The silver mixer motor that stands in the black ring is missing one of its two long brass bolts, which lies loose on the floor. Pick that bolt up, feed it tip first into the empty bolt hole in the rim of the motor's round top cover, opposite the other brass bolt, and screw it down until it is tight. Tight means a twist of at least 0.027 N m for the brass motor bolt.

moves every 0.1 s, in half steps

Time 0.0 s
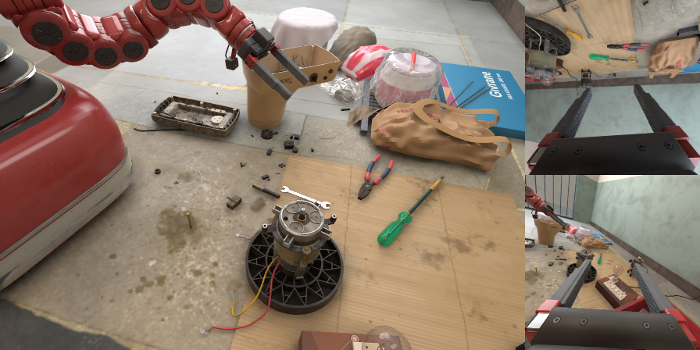C544 R477563254576507564564478426080e394534239 L526585408573550453550508586080e430568431

R500498502 L500498500
R500492502 L500494500
R500480500e500484500 L500480500e500482500
R498462500e500466500 L500462502e500466500
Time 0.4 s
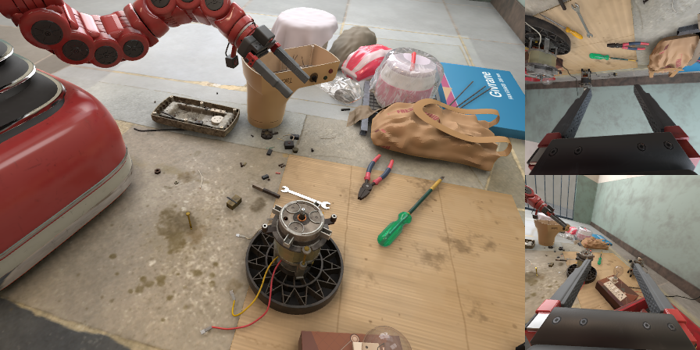C544 R478562254576507564564479426080e394532239 L526583408573550453550508586080e431567431

R498444500e499446498 L498446501e500452500
R498438501e498436493 L498440500e502448500
R500442500e499444498 L500446500e502450500
R500446502e500450500 L500448500e502452500
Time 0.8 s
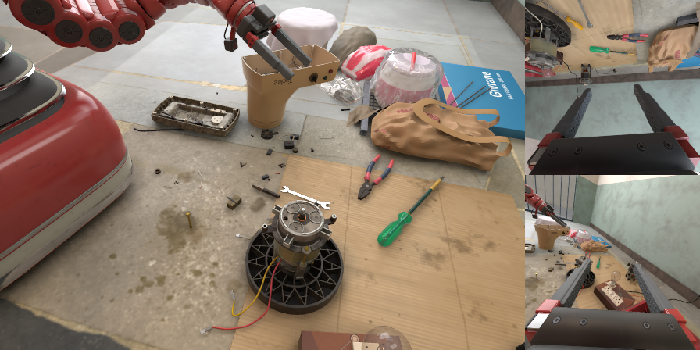C544 R478551254576507564564478426080e394521238 L526573408573550453550508586080e431558432

R498452501e500456500 L500452500e500454500
R498452500e501458502 L500452500e500454500
R500462502e504474509 L500464500e497456497
R500478502e503492511 L500478500e497472497
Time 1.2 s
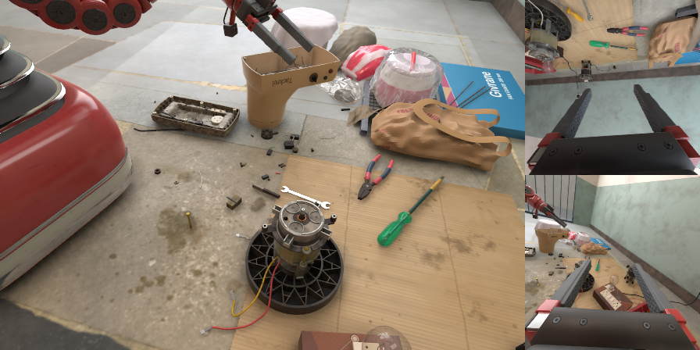C544 R477544254576507564564479426080e394514239 L526565408573550453550508586080e431549432

hold
hold
hold
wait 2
L495500497502504499500
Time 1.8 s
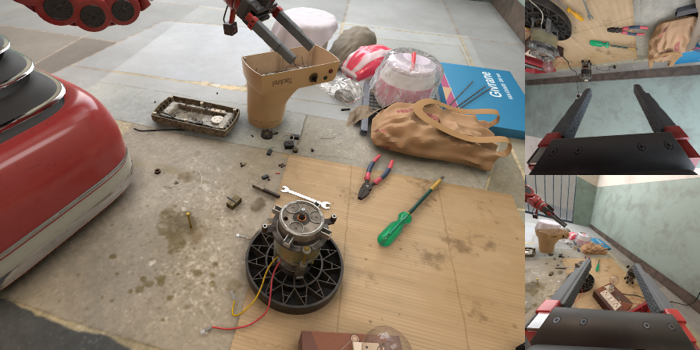C544 R477543254576507564564479426080e394514239 L526565408573550453550508586080e431548431

L490504491504508499495
L480510482511518499500
L474514473515526498491
L467518467519532497500
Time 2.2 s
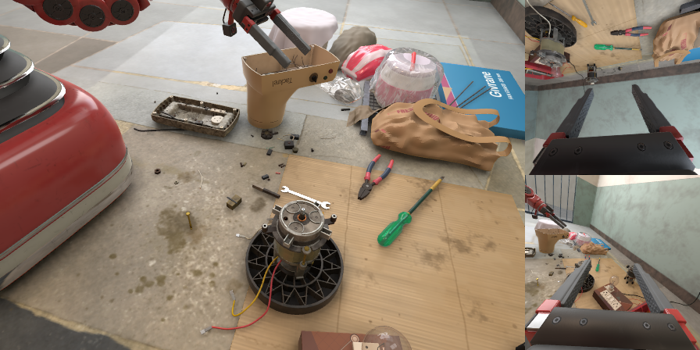C544 R477543254576507564564479426080e394514239 L523567405569552449558502581071e430548432

L464518464520534495496
L462520463522536495500
L460522463522538495496
L460522461522538495500
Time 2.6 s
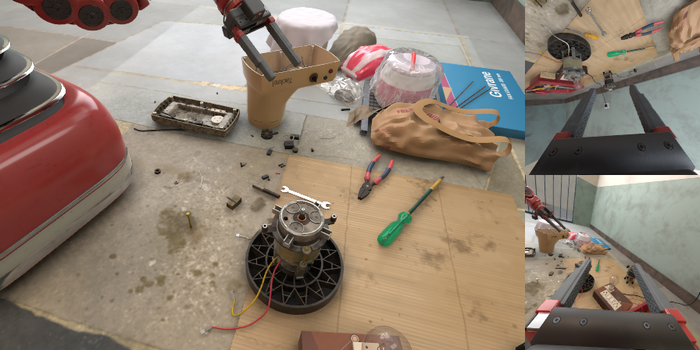C544 R477543254576507564564479426080e394514239 L516571398558557443575490566063e430547432

L462520463522538495496
L462522463521536497500
L461522465521536497497
L461522465521536497500
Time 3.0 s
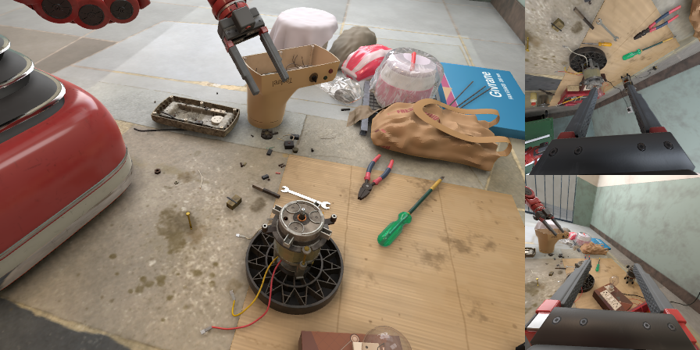C544 R477543254576507564564479426080e394514239 L509576391546564439587480545056e431546432

L463520466522538495496
L461522465522538495500e510488501
L461522465524538496496
L461524467524536496500
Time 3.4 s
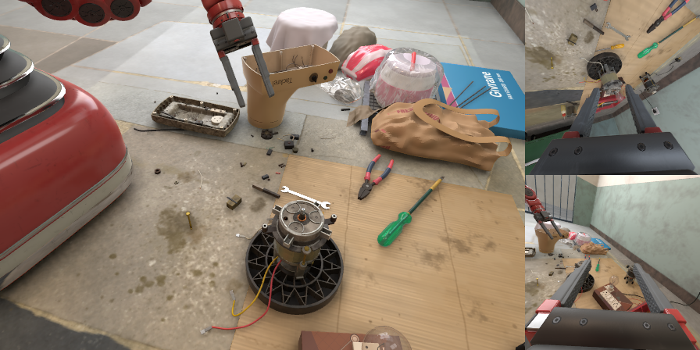C544 R477543254576507564564478426080e394514240 L502580385534572439594473520048e432545431

L463524468522536495497
L462524470521536497500
L465524468521536497497
L465524468522538495500
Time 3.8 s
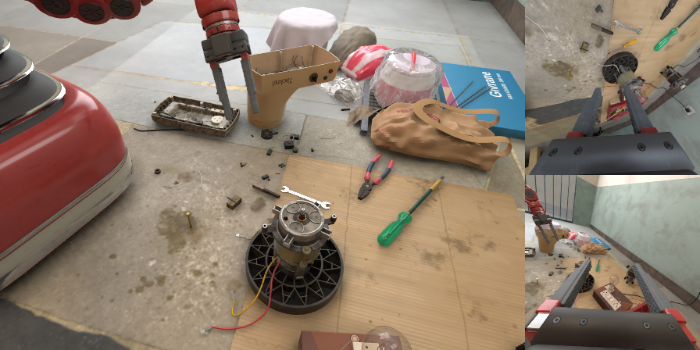C544 R477543254576507564564479426080e394514240 L496585379522580444595469494042e434543429

L462526470522538495497
L462528472522536495500e517486492
L464528472521536497497e519482497
L466528473522536495500e523482491
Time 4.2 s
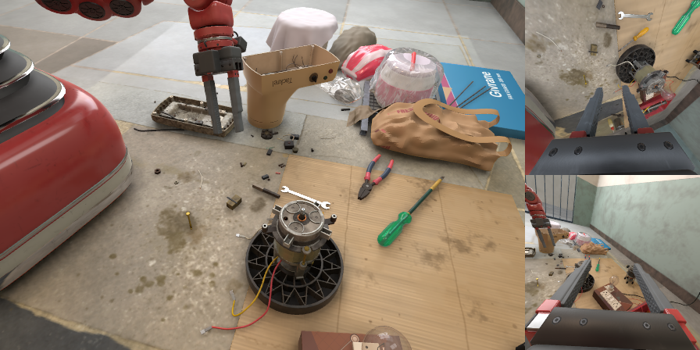C544 R477543254576507564564479426080e394514240 L489590373512586451589469468036e437541427

L468526471522536495497
L468528471522536495500
L468528473522536495500
L467530475522536495500
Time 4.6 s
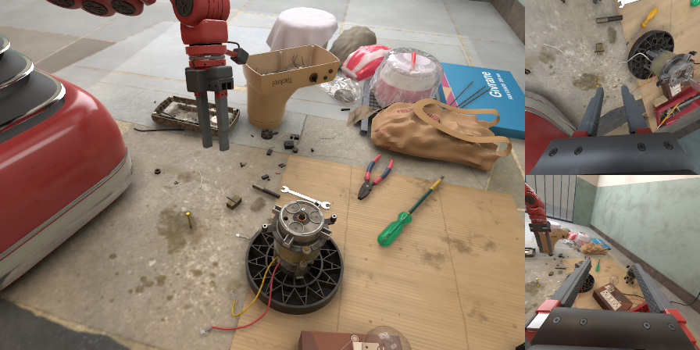C544 R477543254576507564564479426080e394514240 L483596368505592462578473444033e440540423

L467530475522536495496
L467532475524536496500
L468532473523536498500
L467532475521538497500
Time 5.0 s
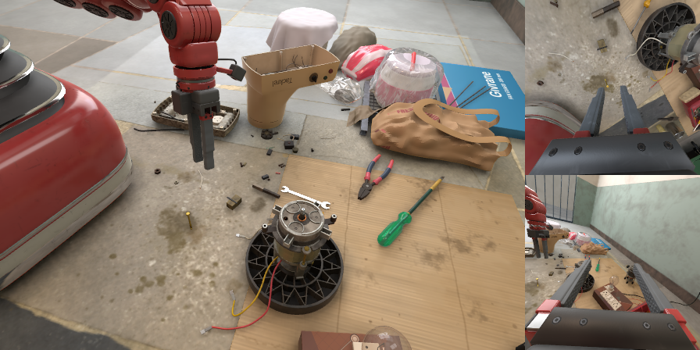C544 R477543254576507564564479426080e394514240 L477602363500597475562480424029e443540416

L469530476522536495495
L471530476522536495500
L472528474522536495500
L473528475520534495500
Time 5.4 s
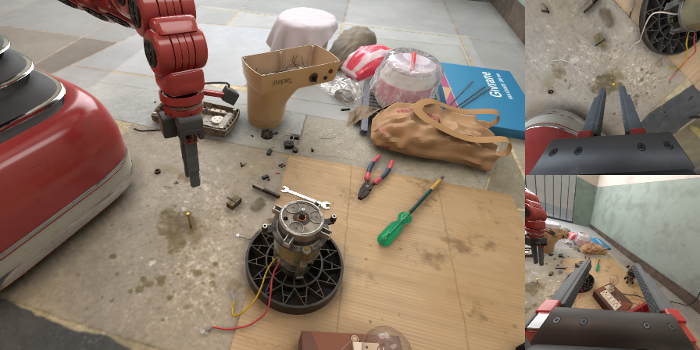C544 R477543254576507564564479426080e394514240 L472608359499599489542491410024e445541407

L475524477518532494500
L479518484515524498500
L486510490511516499497
L493504494504508499497
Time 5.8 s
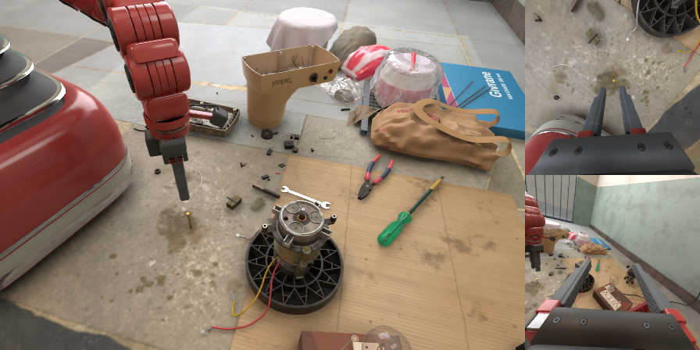C544 R477543254576507564564479426080e394514240 L468612356500600499527499404021e445541400

hold
L500500500500500500500
hold
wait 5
L500496502
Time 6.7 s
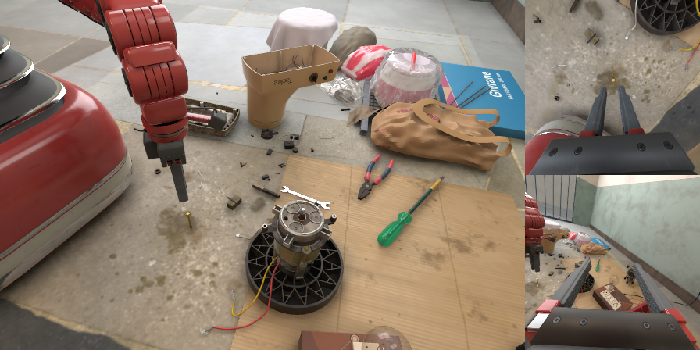C544 R477543254576507564564479426080e394514240 L468613355500600500526500403021e445542399

hold
hold
hold
L500504500
L498510500
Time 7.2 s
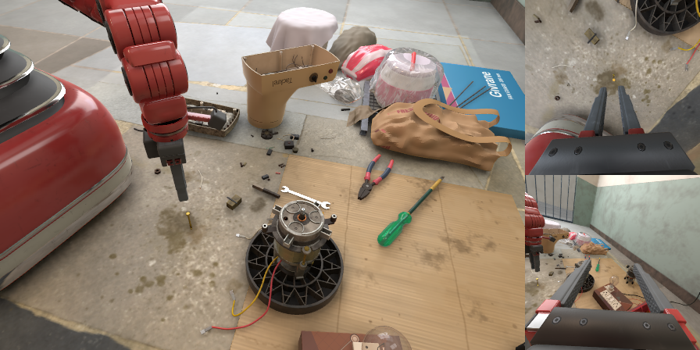C544 R477543254576507564564479426080e394514240 L468613355500600500526500403021e445542399

L497520497500502500500e503504497
L497528495500504500497
L498534493
L495534495498504500500
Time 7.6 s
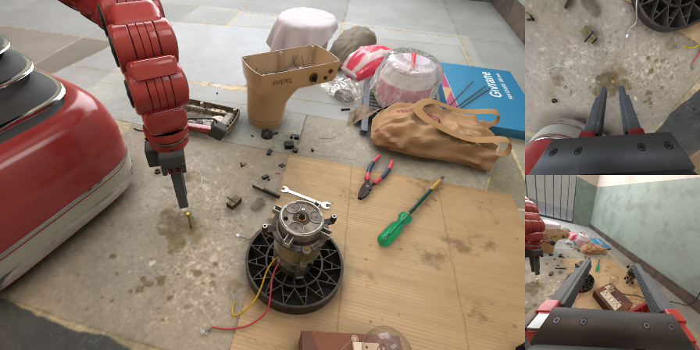C544 R477543254576507564564479426080e394514240 L467618355500600500524500403018e445543398

L497528497
L497518497
hold
L500500498500502500500
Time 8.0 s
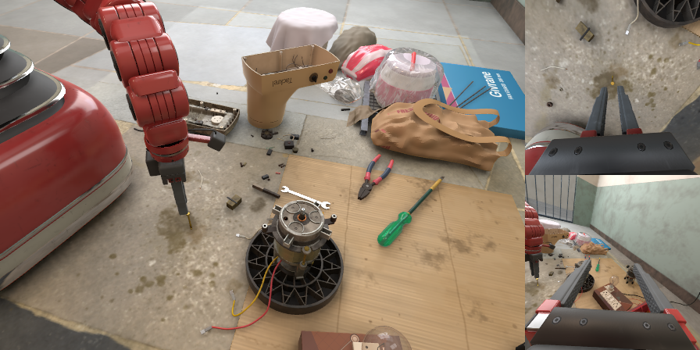C544 R477543254576507564564479426080e394514240 L466622354500600500523500403018e444545398

hold
hold
hold
L500502500
L500506500
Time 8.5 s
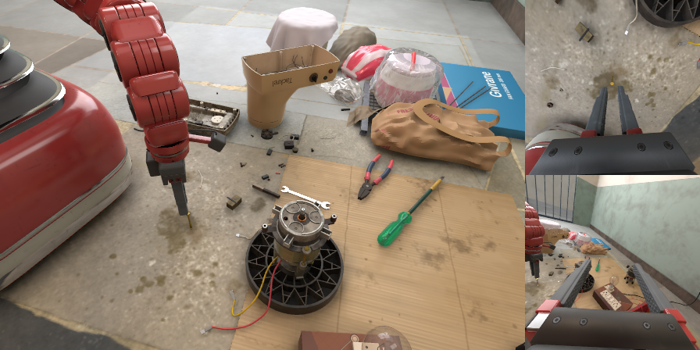C544 R477543254576507564564479426080e394514240 L467622354500600500522500402018e444545397

L500512500500502500500
L500518502
L500520502500504498500
L500522502500504498500
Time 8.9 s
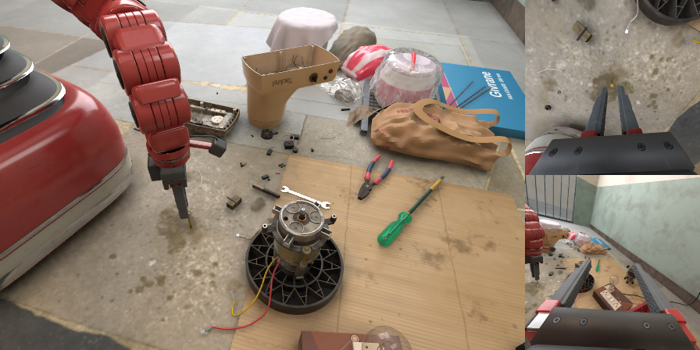C544 R477543254576507564564479426080e394514240 L467625354500600500521500402018e444546397

L500516500
L502510499498502500500
hold
hold
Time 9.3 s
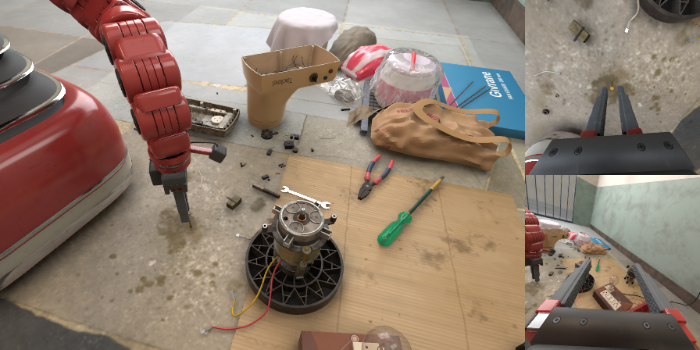C544 R477543254576507564564479426080e394514240 L467628354500600500519500402018e443547396

hold
L500498502500500500482
hold
hold
hold
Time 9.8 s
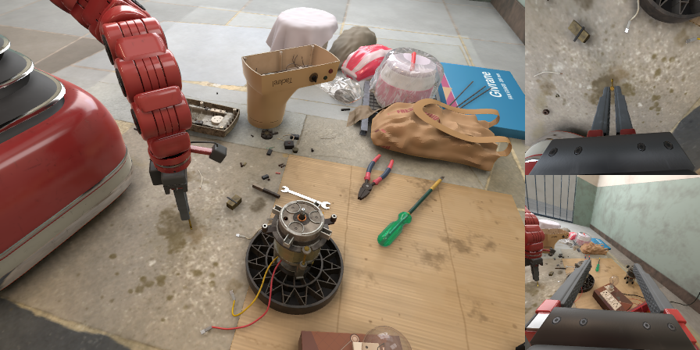C544 R477543254576507564564479426080e394514240 L467628354500600500519500402007e443547396

hold
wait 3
L500490500500504500500
L500482498500508500500
L502464499500518500500
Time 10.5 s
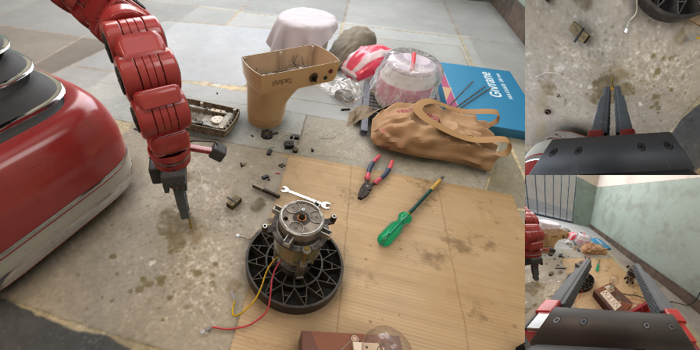C544 R477543254576507564564479426080e394514240 L467627354500600500517500401006e444547397

L505448497500526500500
L508436500500534500500
L512434501500540500500
L515432500500542500500e530456505
